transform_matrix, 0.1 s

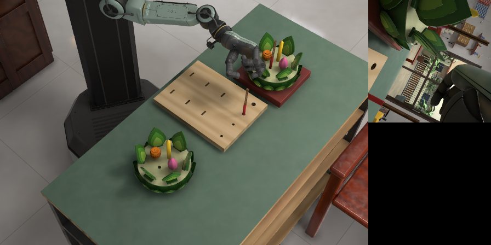R 528 405 173, 94 -25 -24, 26 97 1, 21, tips 22 27 128, 23 82 130, 8 52 89, -13 48 80. Base. Camera 1549 -83 1480, -56 15 -81, 27 96 -1
matrix: -0.234 0.259 0.937 0.528 0.068 0.966 -0.250 0.405 -0.970 0.006 -0.244 0.173; gripper: 0.021; thumb: 0.022 0.027 0.128; index: 0.023 0.082 0.130; middle: 0.008 0.052 0.089; ring: -0.013 0.048 0.080
base: 0.000 0.000 0.000

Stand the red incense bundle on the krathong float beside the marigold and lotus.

matrix: -0.230 0.247 0.941 0.534 0.067 0.969 -0.238 0.409 -0.971 0.008 -0.239 0.164; gripper: 0.019; thumb: 0.023 0.029 0.128; index: 0.023 0.083 0.130; middle: 0.008 0.053 0.090
